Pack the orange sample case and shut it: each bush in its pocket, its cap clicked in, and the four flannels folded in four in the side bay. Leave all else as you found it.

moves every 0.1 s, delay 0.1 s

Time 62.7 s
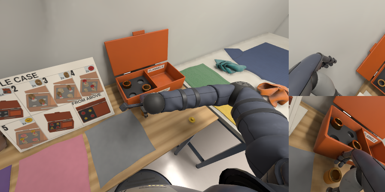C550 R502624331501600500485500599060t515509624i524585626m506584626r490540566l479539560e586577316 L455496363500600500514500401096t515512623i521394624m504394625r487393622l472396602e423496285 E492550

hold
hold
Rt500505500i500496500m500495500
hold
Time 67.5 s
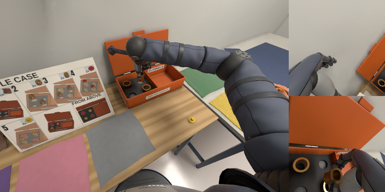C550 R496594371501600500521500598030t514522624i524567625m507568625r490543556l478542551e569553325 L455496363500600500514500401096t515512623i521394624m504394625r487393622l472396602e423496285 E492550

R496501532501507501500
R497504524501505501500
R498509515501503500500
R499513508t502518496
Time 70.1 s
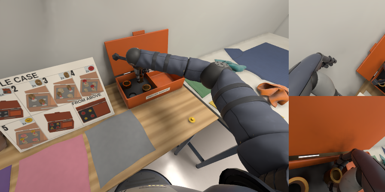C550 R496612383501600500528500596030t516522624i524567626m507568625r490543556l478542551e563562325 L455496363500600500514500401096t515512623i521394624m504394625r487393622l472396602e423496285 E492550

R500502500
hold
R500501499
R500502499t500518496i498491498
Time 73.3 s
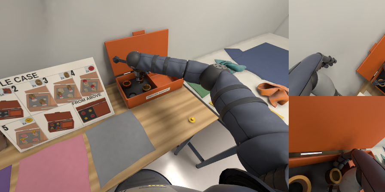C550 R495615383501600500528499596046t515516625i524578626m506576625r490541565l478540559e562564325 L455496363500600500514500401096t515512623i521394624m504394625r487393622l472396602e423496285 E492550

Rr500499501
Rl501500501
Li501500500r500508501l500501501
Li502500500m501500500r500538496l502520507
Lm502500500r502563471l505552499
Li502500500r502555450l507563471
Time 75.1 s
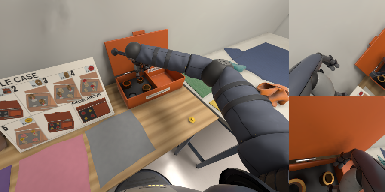C550 R496603383500600500528499596048t515516625i524578626m506579626r490540566l479539560e563558326 L450510356500600501517501401061t515492624i524415625m506416625r490460566l479461560e404503281 E492550

R505479496500498500500 L487526481500497500500t501481499i499508500m500507499r500500498l500499498
R507483494500496500500 L483525479500497500500t500496500i500503500m500503500r501500500l500500499
R511487490500494500500e520491498 L477523476499496500500t500503500i500499500m501500500r500500501l500500501
R516492485500491500500 L471523472499494500500r500500501l500500501
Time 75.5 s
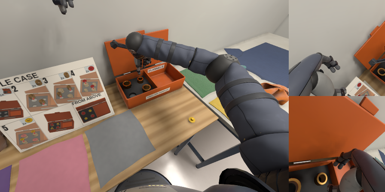C550 R498595381500600501525499597047t515516625i524578626m506578626r490540566l479539560e568554326 L444521347500600501522501402045t516481624i523421625m506421625r490460565l479461559e392509275 E492550

R520496482500489500500 L468522469499493500500
R521497481499489500500 L467521468499493500500m500499500
R521497481499489500500 L466520468499493500500e471517467
R521498482499488500500 L465521468500493500500
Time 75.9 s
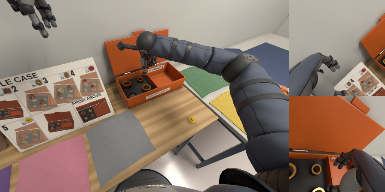C550 R506593374500600501509499600047t515516625i524578626m506578626r490540566l479539560e582554322 L430531334500600500531500405056t515489624i524418625m507418625r490460566l478461559e379516263 E492550

R521498482500488500500 L465521468500493500500
R521498481500489500500 L465521468499494500500
R521497482500489500500 L465521468499494500500
R521497482499488500500 L465521468499493500500
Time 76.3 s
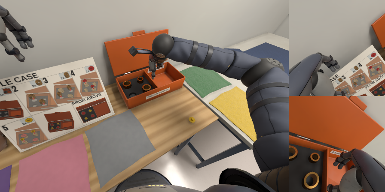C550 R515592366500600501492499600047t515516625i524578626m506578626r490540566l479539560e596555317 L415540321500600500540500408056t515489624i524418625m507418625r490460566l478461559e369527248 E492550

R521497481499488500500 L465521468499493500500
R521497482500489500500 L466521469500493500500
R521498482500489500500 L466521469500493500500
R521498482499489500500 L465521468499493501500
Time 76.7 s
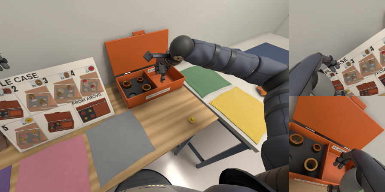C550 R524591358500600501476499597047t515516625i524578626m506578626r490540566l479539560e608555309 L400549307500600501550500413056t515489624i524418625m507418625r490460566l478461559e363540231 E492550

R521498482499488500500e526496477 L464521469499494501500
R521499482500488500500e526495475 L464521470500494500500
R520500482500489500500 L464520471500494500500
R519501483499490500500 L463519472500495500500
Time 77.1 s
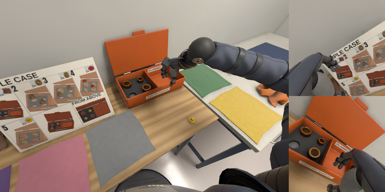C550 R533590350500600501459499591047t515516625i524578626m506578626r490540566l479539560e619553298 L385557294500600500558500418056t515489624i524418625m507418625r490460566l478461559e364554213 E492550

R518501484499490500500 L463518474499496500500e511529466
R518503484500490500500 L464517476499497500500
R517504485500490500500 L464516477500497501500
R517505485499490500500 L463517477500497501500
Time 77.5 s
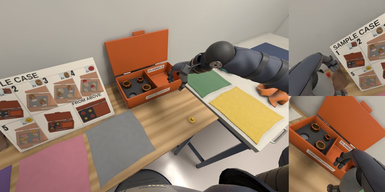C550 R540591343500600501446499584047t515516625i524578626m506578626r490540566l479539560e627554287 L370566283501600500562499421056t515489624i524418625m507418625r490460566l478461559e370566199 E492550

R516505486500491500500 L463516478e514520478
R516506486500491500500 L463516479500498500500e513518482
R516506486499491500500 L462515480500498500500e512514484
R516506486499491500500 L462515480500498501500e511510487
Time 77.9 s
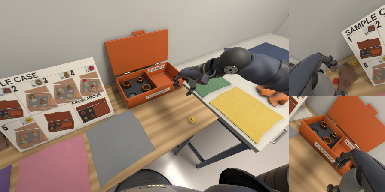C550 R547593337500600501435500576047t515516625i524578626m506578626r490540566l479539560e633553277 L354572274501600500565500424056t515489624i524418625m507418625r490460566l478461559e375573191 E492550

R516506485500491500500 L462515479500498501500e510510489
R516506485500490500500 L462516479
R516506486500490500500 L462516479500498500500
R515506486500491500500 L462516480
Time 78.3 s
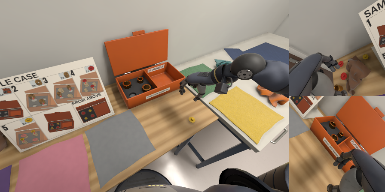C550 R554596331500600501425500566047t515516625i524578626m506578626r490540566l479539560e636552266 L337579265500600500566500425056t515489624i524418625m507418625r490460566l478461559e379576186 E492550

R515506486499492500500 L464514481500498501500e504505497
R514506487499492500500 L467513482e502505500
R512504490500493500500 L472511485500499501500
R509503492500494500500 L478509488500499500500
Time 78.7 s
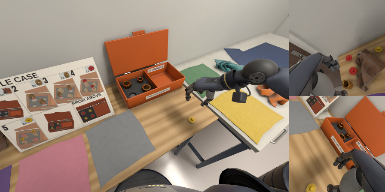C550 R560598325500600501417500556047t515516625i524578626m506578626r490540566l479539560e638550257 L322585257500600500568500426056t515489624i524418625m507418625r490460566l478461559e380577185 E492550

R506503495 L486505492
L494502497
hold
hold
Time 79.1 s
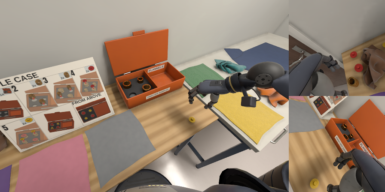C550 R562599324500600501415500553047t515516625i524578626m506578626r490540566l479539560e639550256 L317587254501600500568500427056t515489624i524418625m507418625r490460566l478461559e380577185 E492550

hold
L498506500500496500500
L496513501500492500500
L494519503500489500500
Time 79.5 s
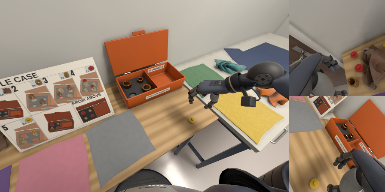C550 R562599324500600500415500553047t515516625i524578626m506578626r490540566l479539560e639550256 L317589255500600500571500430056t515489624i524418625m507418625r490460566l478461559e380577185 E492550

L492523503500486501500e503507500
R500500500500499500500 L491527503500485501500
L492528503500484500500
L492527503500485500500
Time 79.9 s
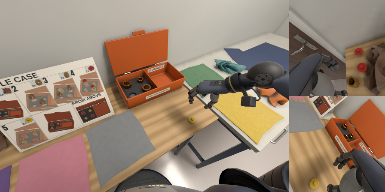C550 R562599324500600500415500552047t515516625i524578626m506578626r490540566l479539560e639550256 L313599256500600500584500445056t515489624i524418625m507418625r490460566l478461559e381579185 E492550

L493525503500486500500
L496524502500487500500e501506503
L498522501500489501500
L499519500500491500500
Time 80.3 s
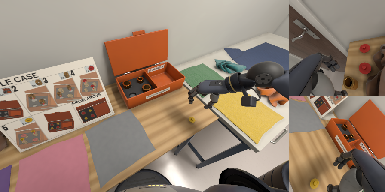C550 R562599324500600500415500552047t515516625i524578626m506578626r490540566l479539560e639550256 L311610257500600500593500463056t515489624i524418625m507418625r490460566l478461559e381581186 E492550

L500515500500493500500
L500508500
hold
hold
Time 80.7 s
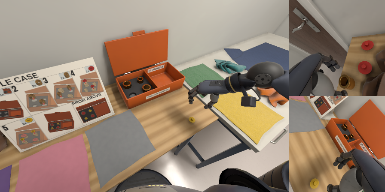C550 R562599324500600500415500552047t515516625i524578626m506578626r490540566l479539560e639550256 L311615257500600500596500471056t515489624i524418625m507418625r490460566l478461559e382582186 E492550

L501506500
L501512500
L501515500
L501515500e503507500
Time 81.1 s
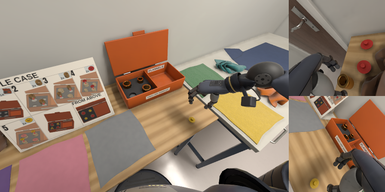C550 R562599324500600500415500552047t515516625i524578626m506578626r490540566l479539560e639550256 L311618257500600500596500471056t515489624i524418625m507418625r490460566l478461559e382582185 E492550

L502516499
L501514500
L501508500
L500502500
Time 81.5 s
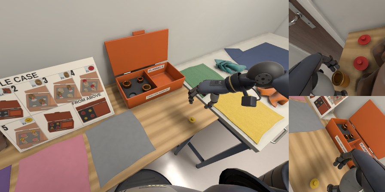C550 R562599324500600500415500552047t515516625i524578626m506578626r490540566l479539560e639550256 L311624257500600500596500471056t515489624i524418625m507418625r490460566l478461559e383584185 E492550

hold
hold
Lt500494500i500505500m500505500
hold
Li500505500m500505500
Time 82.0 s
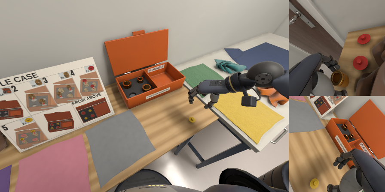C550 R562599324500600500415500552047t515516625i524578626m506578626r490540566l479539560e639550256 L311624257500600500596500471048t515485624i524421625m507421625r490460566l478461559e383584185 E492550

Lt500496500i500505500m500505500
Lt500496500i500505500m500505500
Li500505500m500505500
Lt500496500i500505500m500505500
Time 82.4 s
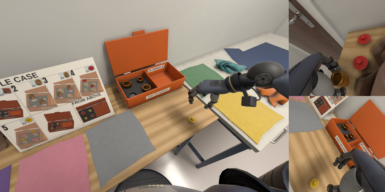C550 R562599324500600500415500552047t515516625i524578626m506578626r490540566l479539560e639550256 L311624257500600500596500471038t515480624i524427626m506427625r490460566l478461559e383584185 E492550

Lt500496500i500505500m500505500
Lt500496500i500506500m500499500
Lt499500500i500501500m500501500
Lt500494499i500503499m500503499r500500499
Lt501487497i499506498m500507498r500500497l501500497
Lt501488497
Lt501487497i499507498m500506498r500500497
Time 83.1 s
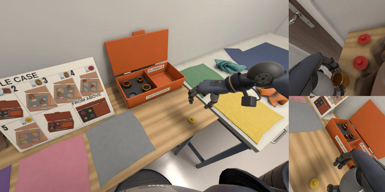C550 R562599324500600500415500552047t515516625i524578626m506578626r490540566l479539560e639550256 L311624257500600500596500471031t515477624i524431625m507430625r490460564l479461558e383584185 E492550

Lr500500497l501500498
Lm499507498l501500498
Lr500500497l500500498
Lt501487497r500500497l500500498
Lt501486497i499507499l500500498
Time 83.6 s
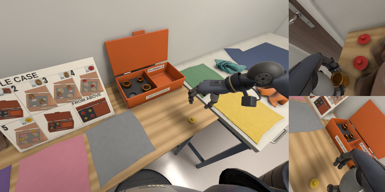C550 R562599324500600500415500552047t515516625i524578626m506578626r490540566l479539560e639550256 L311624257500600500596500471031t515477624i524431625m506431625r490460560l479461555e383584185 E492550

L500496500i499508499r500499497l500499498
L500488500l500499498
L500479500t501485497
L501471500500501500500m500507498r499499499l500499499
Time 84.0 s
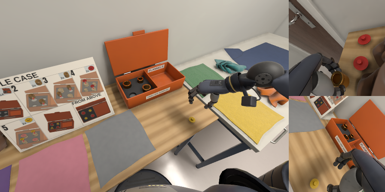C550 R562599324500600500415500552047t515516625i524578626m506578626r490540566l479539560e639550256 L312621257500600500596500471030t515477624i524432626m506431625r490459557l479460552e383583185 E492550

L501466500500502500500t501483496i498509498m500508498e496494502
L500464501r500498499l500499499e495494504
L500464501500501500500e494493505
L500465501500502500500
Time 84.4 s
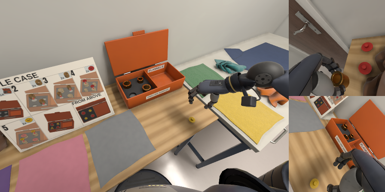C550 R562599324500600500415500552047t515516625i524578626m506578626r490540566l479539560e639550256 L311608257500600500595500469030t515476624i524431626m506431625r490458556l478459551e380580187 E492550

L502465501500502500500
L506466502500502500500
L512467506500504500500e494495506
L518468510500506500500
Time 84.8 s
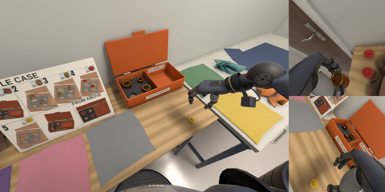C550 R562600324500600500415500552047t515516625i524578626m506578626r490540566l479539560e639550256 L313594258500600500594500466030t515476624i523431626m506431625r490457556l478458551e378577188 E492550

L525471515499507500500
L534476519499509500500
L540479522500510500500e495496507
L542481524500511499500e494497509
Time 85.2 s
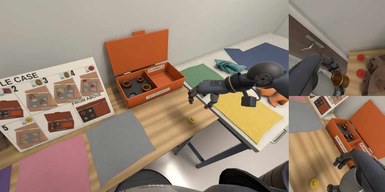C550 R562599324500600500415500552047t515516625i524578626m506578626r490540566l479539560e639550256 L325582265499600500589500455030t515476624i523431626m506431625r490457556l478458551e376574191 E492550

L543483525500511499500e493495510
L543484525500511500500e492492511
L543484524500511500500e491491513
L543485524500511499500e490489516
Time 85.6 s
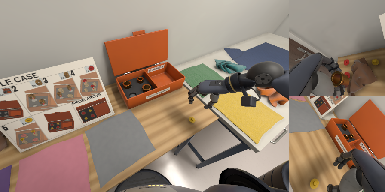C550 R562599324500600500415500552047t515516625i524578626m506578626r490540566l479539560e639550256 L343575275499600500581501441030t515476624i523431626m506431626r490457556l478458551e373571195 E492550

L544486524500511499500e490487516
L544488524500511499500e490485517
L544490525500511499500e490483519
L545491525500512499500e490481521
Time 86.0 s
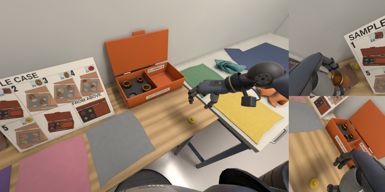C550 R562599324500600500415500552047t515516625i524578626m506578626r490540566l479539560e639550256 L362570285500600500571500429030t515476624i523431626m506431626r490457556l478458551e368565203 E492550

L545493525500512500500e490481522
L545494524500512500500
L546495524501512499500
L546497524501512499500
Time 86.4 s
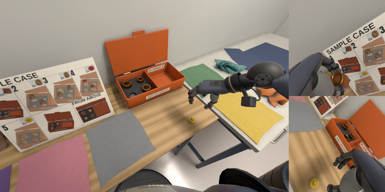C550 R562599324500600500415500552047t515516625i524578626m506578626r490540566l479539560e639550256 L381567296499600499557500418030t515476624i523431626m506431626r490457556l478458551e364556213 E492550

L545498524500512500500
L545499525500512500500
L546499525500512499500
L546499524500512499500
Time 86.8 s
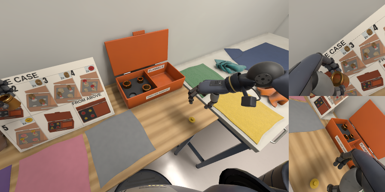C550 R562599324500600500415500552047t515516625i524578626m506578626r490540566l479539560e639550256 L400567306500600500542500409030t515476624i523431626m506431626r490457556l478458551e363545226 E492550

L546499524500512500500e504471537
L545499524501512500500e508472538
L545499524501511499500e511473538
L545501525500511499500
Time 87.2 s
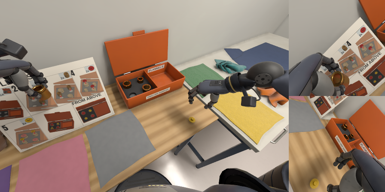C550 R562599324500600500415500552047t515516625i524578626m506578626r490540566l479539560e639550256 L420567317499600500525500403030t515476624i523431626m506431626r490457556l478458551e366533243 E492550

L545503525500511500500
L544505525501512500500t500484496i499509497m501508497
L543507524501511499500
L540509523501510499500e521489536
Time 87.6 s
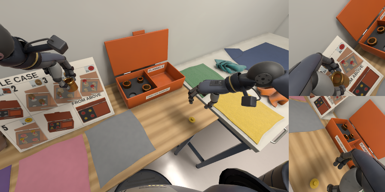C550 R562599324500600500415500552047t515516625i524578626m506578626r490540566l479539560e639550256 L439569327499600499509499400030t515477624i524432625m506431625r490457556l478458551e374525261 E492550

L538511522501509499500e522491534
L537512522501509500500e522495533
L537514522501509500500e523500533
L536516522500509500500e524502532
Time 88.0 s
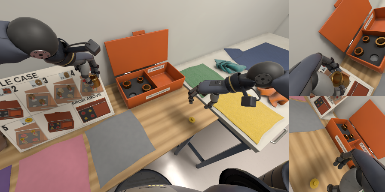C550 R562599324500600500415500552047t515516625i524578626m506578626r490540566l479539560e639550256 L456574337500600500495500400030t515477624i524432625m506431625r490457556l478458551e384523276 E492550

L535517522500508499500e524504530
L535517521501508499500e526506529
L534517521501508500500e525508527
L533517521501508500500e526509525
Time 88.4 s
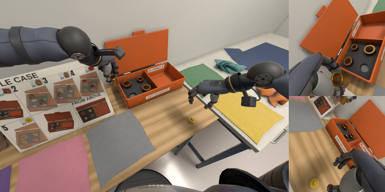C550 R562599324500600500415500552047t515516625i524578626m506578626r490540566l479539560e639550256 L471582346500600499482499402030t515477624i524432625m506431625r490457556l478458551e395525289 E492550

L530516519501507500500e524510522
L524515514501506500500e519510517
L517514510501504499500e514508512
L510515506501502499500
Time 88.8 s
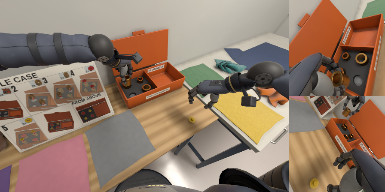C550 R562599324500600500415500552047t515516625i524578626m506578626r490540566l479539560e638550255 L483589353499600500473499404030t515477624i524432625m506431625r490457556l478458551e404529296 E492550

L505515504500501500500
L502516502500501500500
L501516501
L500516499t502483496
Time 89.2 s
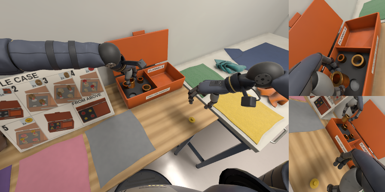C550 R562599324500600500415500552047t515516625i524578626m506578626r490540566l479539560e639550256 L485597355500600500471500404030t515477624i524432625m506431625r490457556l478458551e405533298 E492550

L500516499
L499516500
L499516500
L500516500e502506502
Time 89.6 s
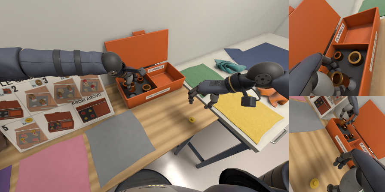C550 R562599324500600500415500552047t515516625i524578626m506578626r490540566l479539560e639550256 L485604355500600500471500404030t515477624i524432625m506431625r490457556l478458551e405538299 E492550

L500516499
L500515499
L500511499
L500505500
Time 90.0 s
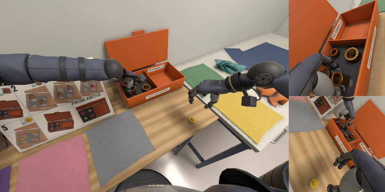C550 R562599324500600500415500552047t515516625i524578626m506578626r490540566l479539560e638550256 L485610354500600500471500404030t515477624i524432625m506431625r490457556l478458551e406540300 E492550

hold
hold
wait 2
L500499499500500501500
L500500499500500502500
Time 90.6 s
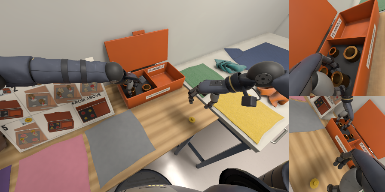C550 R562599324500600500415500552047t515516625i524578626m506578626r490540566l479539560e639550256 L485611355500600500471500404030t515477624i524432625m506431625r490457556l478458551e406540300 E492550

L500501499500500502500
L500500499500500502500
L500500499
hold
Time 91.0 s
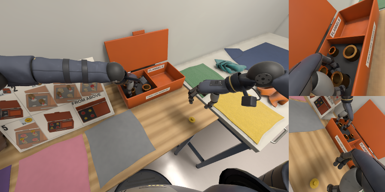C550 R562599324500600500415500552047t515516625i524578626m506578626r490540566l479539560e639550256 L485612354497600500471499404030t515477624i524432625m506431625r490457556l478458551e407540301 E492550

hold
L500499500
hold
L500500500
L500501500
L500502500
hold
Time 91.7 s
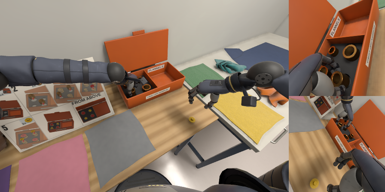C550 R562599324500600500415500552047t515516625i524578626m506578626r490540566l479539560e639550256 L485612354497600500471499404030t515477624i524432625m506431625r490457556l478458551e407541301 E492550

L500501499
L500502499
L500502499
L500501500
